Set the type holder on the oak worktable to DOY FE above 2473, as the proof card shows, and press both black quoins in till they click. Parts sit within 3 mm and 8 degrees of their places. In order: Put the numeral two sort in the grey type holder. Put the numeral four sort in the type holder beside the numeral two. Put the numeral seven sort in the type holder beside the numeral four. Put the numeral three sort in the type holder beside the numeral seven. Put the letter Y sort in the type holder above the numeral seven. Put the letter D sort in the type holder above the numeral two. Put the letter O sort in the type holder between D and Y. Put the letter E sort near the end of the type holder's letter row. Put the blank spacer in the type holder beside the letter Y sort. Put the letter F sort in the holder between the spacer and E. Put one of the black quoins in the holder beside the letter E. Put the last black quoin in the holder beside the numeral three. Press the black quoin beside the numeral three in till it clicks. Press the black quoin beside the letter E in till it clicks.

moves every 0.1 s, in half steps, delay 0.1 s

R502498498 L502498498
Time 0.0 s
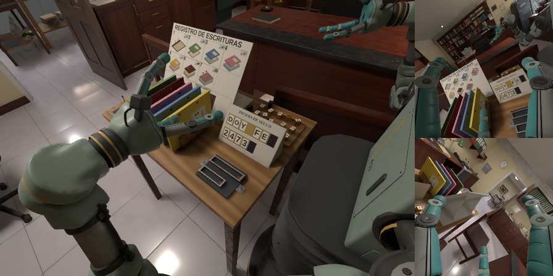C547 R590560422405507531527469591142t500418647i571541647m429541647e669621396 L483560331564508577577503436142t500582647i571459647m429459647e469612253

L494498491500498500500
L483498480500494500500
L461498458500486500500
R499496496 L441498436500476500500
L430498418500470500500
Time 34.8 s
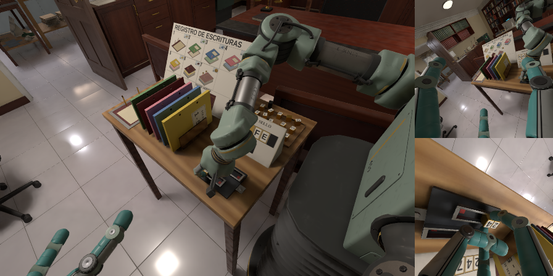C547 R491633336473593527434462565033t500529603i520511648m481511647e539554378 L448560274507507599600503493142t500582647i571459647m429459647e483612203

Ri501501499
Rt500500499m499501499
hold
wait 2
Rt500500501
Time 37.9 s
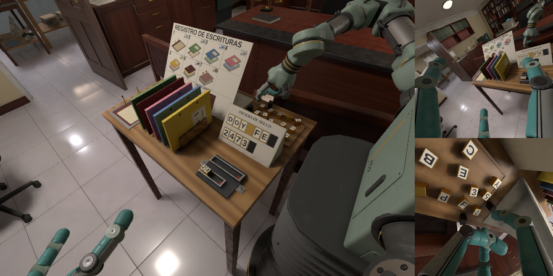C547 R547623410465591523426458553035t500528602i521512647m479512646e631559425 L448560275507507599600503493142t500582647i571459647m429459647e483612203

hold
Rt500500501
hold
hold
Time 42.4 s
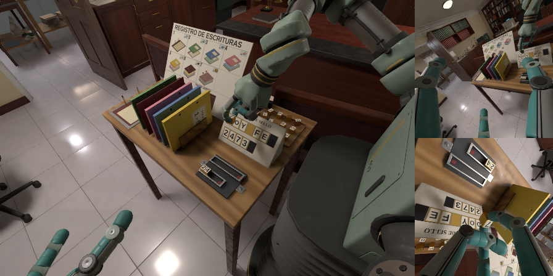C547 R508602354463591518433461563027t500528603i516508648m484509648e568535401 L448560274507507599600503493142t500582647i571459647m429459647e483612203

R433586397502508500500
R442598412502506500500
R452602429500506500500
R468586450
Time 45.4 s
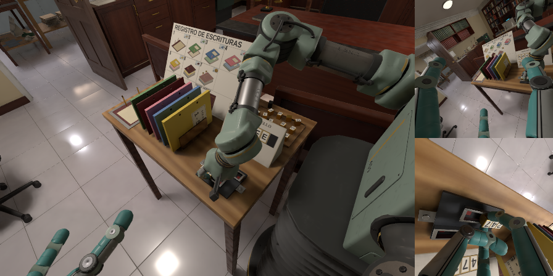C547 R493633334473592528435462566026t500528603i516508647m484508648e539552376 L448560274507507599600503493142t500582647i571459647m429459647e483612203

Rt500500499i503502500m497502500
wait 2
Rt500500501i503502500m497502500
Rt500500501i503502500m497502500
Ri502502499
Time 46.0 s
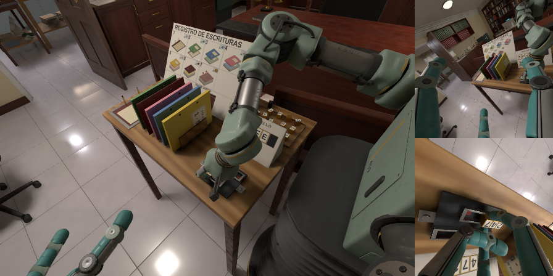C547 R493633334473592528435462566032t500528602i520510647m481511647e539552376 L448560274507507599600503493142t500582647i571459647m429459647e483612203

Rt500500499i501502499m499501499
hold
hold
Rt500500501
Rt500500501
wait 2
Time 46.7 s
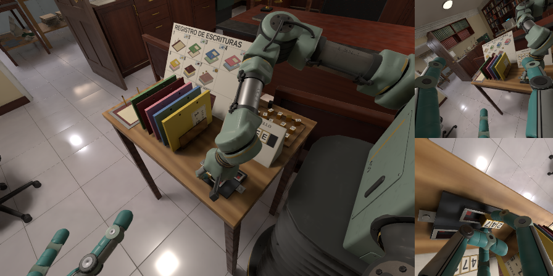C547 R493633334473592528435462566035t500528603i521512646m479512647e539552376 L448560274507507599600503493142t500582647i571459647m429459647e483612203

R504484499e500500502
R507470503t500500499
R522452523497496496500
R542440548493492495500
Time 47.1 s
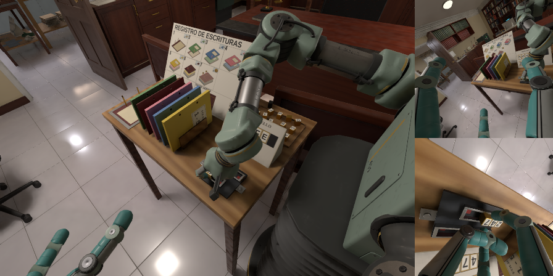C547 R493630334473592528435462566035t500528602i521512646m479512647e540550377 L448560274507507599600503493142t500582647i571459647m429459647e483612203

R562426575490486498500
R577416591486482502500t500500501
R585410600487480510500
R589412601490480514500
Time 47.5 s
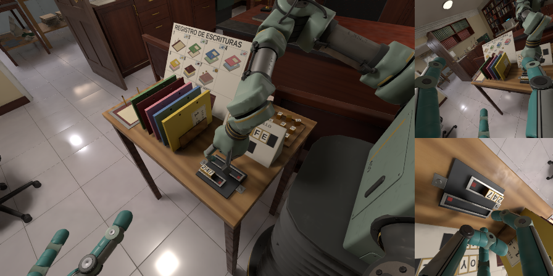C547 R504618347472594519430466562035t500528602i521512646m479512647e558542397 L448560274507507599600503493142t500582647i571459647m429459647e483612203

R591418603494482515500t500500499e663478608
R593426605500482514500t500500499e668488593
R594438609503484506500t500500501
R597450612505484495500t500500501
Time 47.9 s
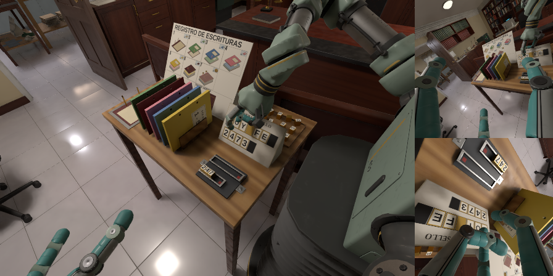C547 R519604365461591513426461555035t500528602i521512646m479512647e587538414 L448560274507507599600503493142t500582647i571459647m429459647e483612203

R597474614503484481500
R595502615501484469500
R587540606495484458500t500500499
R576574595493484453500
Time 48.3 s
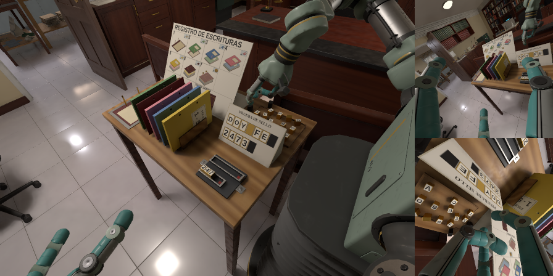C547 R535601384470595511417469547035t500528603i521512646m479512647e611541421 L448560274507507599600503493142t500582647i571459647m429459647e483612203

R560602576489484453500
R545612556488486459500
R530596534490488473500
R517568520494492485500t500500501
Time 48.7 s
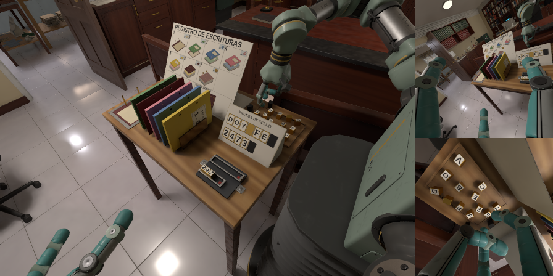C547 R546618397496600502409496540035t500528602i521512646m479512647e612549424 L448560274507507599600503493142t500582647i571459647m429459647e483612203

R509534509
hold
Rt500500499
R502498500
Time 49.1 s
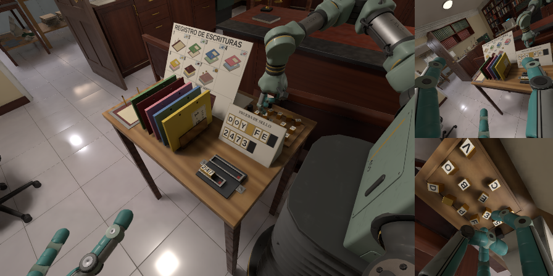C547 R547625399500600500407500538035t500528603i521512646m479512647e612552424 L448560274507507599600503493142t500582647i571459647m429459647e483612203

Rt500499500
R502502500t500500501
R504516497
R506530497
R506536497t500500499
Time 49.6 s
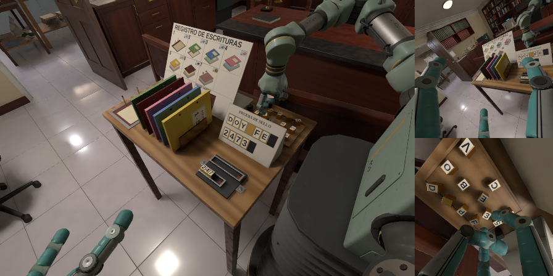C547 R547626398500600500407500538035t500528603i521512646m479512647e611553424 L448560274507507599600503493142t500582647i571459647m429459647e483612203

R504532499
R502522500
R502514500
Rt500500501
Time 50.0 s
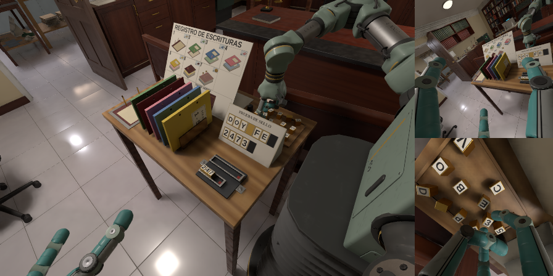C547 R548632398500600500407500538035t500528602i521512646m479512647e611556425 L448560274507507599600503493142t500582647i571459647m429459647e483612203

hold
hold
hold
Rt500500499i497498501m503498501
hold
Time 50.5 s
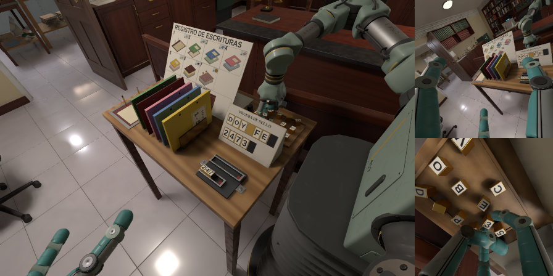C547 R548633398500600500407500538034t500528602i521512647m479512647e610556425 L448560274507507599600503493142t500582647i571459647m429459647e483612203

hold
Ri496498500m504498500
Ri496498499m505498499
Rt500500501i495498499
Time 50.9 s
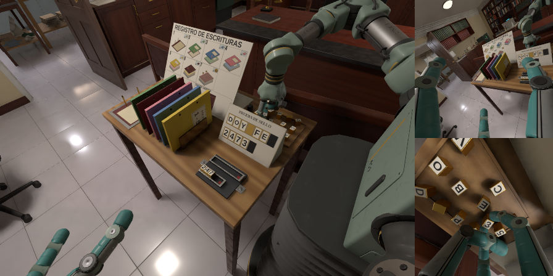C547 R548633398500600500407500538029t500528602i517509647m483509648e610556425 L448560274507507599600503493142t500582647i571459647m429459647e483612203

Ri495498499m506497498
Rt500500499
Rt500500499i494498499m506498498
Rt500500501i493499498m507499498
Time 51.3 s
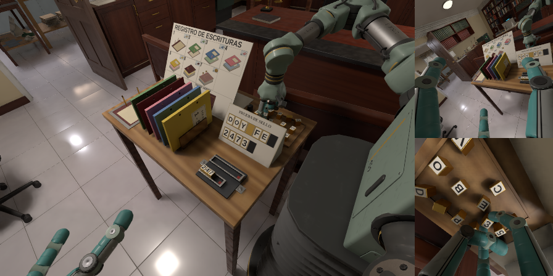C547 R548632398500600500407500538027t500528601i516509648m484508647e611556425 L448560274507507599600503493142t500582647i571459647m429459647e483612203

Rt500500501i492499497m508500497
Ri491499497m509501497
hold
R502496500
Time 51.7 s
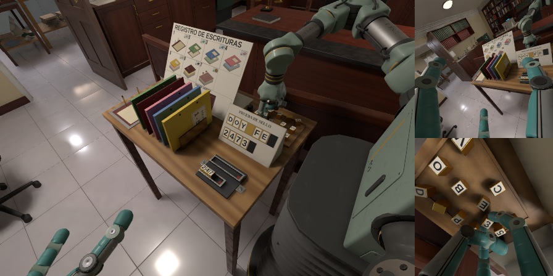C547 R548632398500600500407500538027t500528603i516509648m484509647e611556425 L448560274507507599600503493142t500582647i571459647m429459647e483612203

R502478500
R502458500500504500500
R496430490501530504500
R489412480499562508500
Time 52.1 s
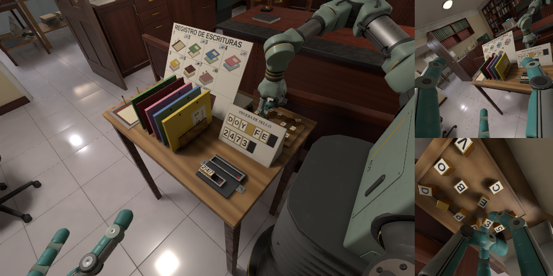C547 R547627398500600500409500542027t500528602i516509648m484509648e611553425 L448560274507507599600503493142t500582647i571459647m429459647e483612203

R480394463499594518500
R474388447496612527500
R470394436495614535500
R464406429492612540500
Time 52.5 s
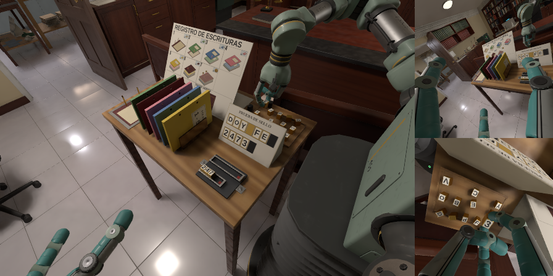C547 R542609390486599503450490586027t500528602i516509648m484509648e612547423 L448560274507507599600503493142t500582647i571459647m429459647e483612203

R461424421488606542500
R456438412482602541500
R451452406478600538500
R444468400470604531500
